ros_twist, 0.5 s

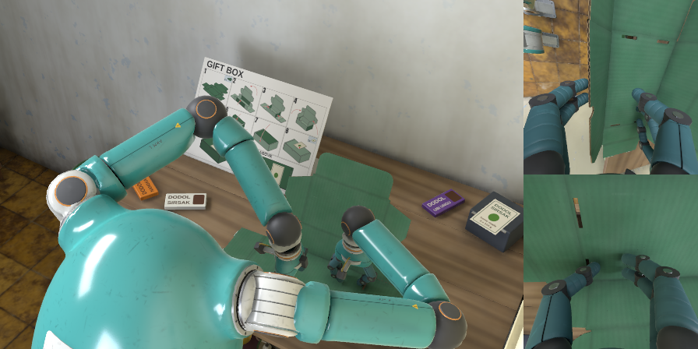R 452 -239 781, 16 5 -98, -8 100 4, 30, tips 0 -24 145, 12 23 147, -12 23 146. L 340 -140 823, 27 1 -96, 96 7 27, 60, tips 0 39 146, 12 -38 147, -12 -38 147. Base. Camera -581 -607 2032, 65 39 -65, 52 -86 0

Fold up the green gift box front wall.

right_twist: {linear: {x: 0.000, y: 0.001, z: -0.001}, angular: {x: 0.00, y: 0.00, z: 0.01}}
right_gripper: {position: 0.031}
right_thumb: {thumb_x: 0.000, thumb_y: 0.000, thumb_z: 0.000}
right_index: {index_x: 0.000, index_y: 0.000, index_z: 0.000}
right_middle: {middle_x: 0.000, middle_y: 0.000, middle_z: 0.000}
left_twist: {linear: {x: -0.018, y: 0.001, z: -0.008}, angular: {x: 0.01, y: -0.13, z: -0.04}}
left_gripper: {position: 0.042}
left_thumb: {thumb_x: 0.000, thumb_y: -0.019, thumb_z: 0.000}
left_index: {index_x: 0.000, index_y: 0.017, index_z: 0.000}
left_middle: {middle_x: 0.000, middle_y: 0.021, middle_z: 0.000}
cmd_vel: {linear: {x: 0.000, y: 0.000}, angular: {z: 0.000}}
